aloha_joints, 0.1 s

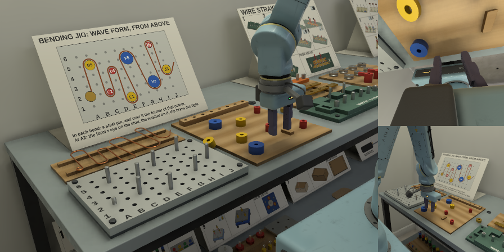R joints 21 17 29 142 -27 28 17, 360 23 54, 0 0 -100, 3 -100 0, 36. Torso joints 458. Camera -156 589 368, 78 -51 -37, -57 -82 -6
[0.360, 0.296, 0.503, 2.486, -0.478, 0.491, 0.296, 0.50, 0.458]

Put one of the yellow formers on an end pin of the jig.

[0.363, 0.291, 0.511, 2.477, -0.472, 0.506, 0.286, 0.50, 0.458]
